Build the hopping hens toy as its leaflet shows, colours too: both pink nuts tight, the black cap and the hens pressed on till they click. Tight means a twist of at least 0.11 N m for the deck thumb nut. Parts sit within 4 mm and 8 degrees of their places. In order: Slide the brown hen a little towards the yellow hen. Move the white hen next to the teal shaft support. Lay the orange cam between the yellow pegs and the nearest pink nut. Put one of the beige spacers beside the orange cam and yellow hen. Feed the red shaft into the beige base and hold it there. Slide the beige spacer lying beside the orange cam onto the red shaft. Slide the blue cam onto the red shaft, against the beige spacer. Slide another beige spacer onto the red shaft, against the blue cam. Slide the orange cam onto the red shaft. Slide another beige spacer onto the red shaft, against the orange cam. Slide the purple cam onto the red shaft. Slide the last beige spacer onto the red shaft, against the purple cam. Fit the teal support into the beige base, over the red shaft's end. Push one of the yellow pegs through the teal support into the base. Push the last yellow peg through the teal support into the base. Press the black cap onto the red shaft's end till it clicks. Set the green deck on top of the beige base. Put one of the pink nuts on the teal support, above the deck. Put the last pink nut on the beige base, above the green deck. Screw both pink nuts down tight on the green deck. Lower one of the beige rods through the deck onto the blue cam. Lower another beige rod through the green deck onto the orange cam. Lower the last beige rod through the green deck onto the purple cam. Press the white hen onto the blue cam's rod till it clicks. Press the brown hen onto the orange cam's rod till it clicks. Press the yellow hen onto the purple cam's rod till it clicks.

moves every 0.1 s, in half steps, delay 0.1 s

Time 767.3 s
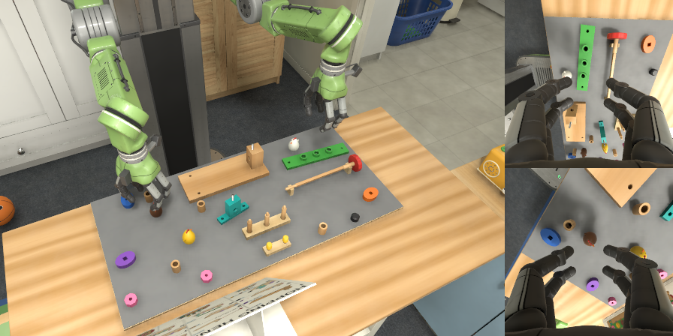C549 R441693395500600500593500463044t518470647i518530647m482530647r482470647e412621466 L551671446500600500544500410050t518533647i518467647m482467647r482533647e508624508

R499528502
R498512504
R498502504
R499500502501500498500
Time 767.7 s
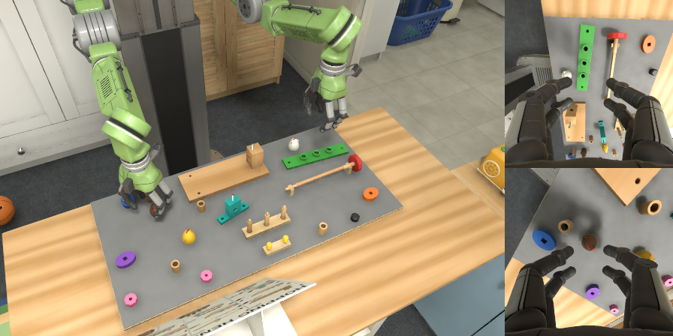C549 R441699395500600500593500463044t518470647i518530647m482530647r482470647e412624465 L551671446500600500544500410050t518533647i518467647m482467647r482533647e508624509

hold
hold
R499514502
R499532502
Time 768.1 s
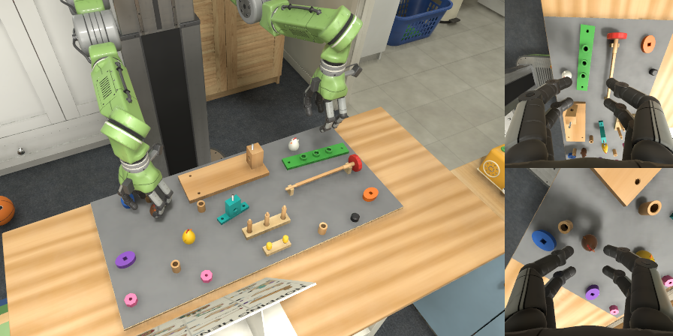C549 R442699394500600500593500463044t518470647i518530647m482530647r482470647e412624465 L551671446500600500544500410050t518533647i518467647m482467647r482533647e508624508

R500540500e503524495 Le501498498
R500538500
R499532502
R499524502
